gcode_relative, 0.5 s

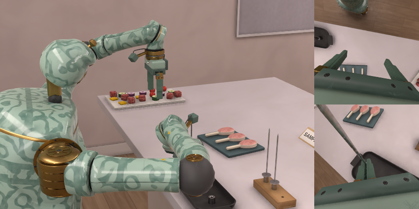R 518 35 78, 48 53 -70, 74 -67 0, 3. L 478 319 223, 0 0 -100, 0 100 0, 110. Base. Camera 36 -1315 734, 25 92 -32, 96 -27 -1

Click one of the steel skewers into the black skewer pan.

T1 G91 G1 X0.1 Y0.1 Z-16.4 A0.0 B0.0 C0.0 S0.0
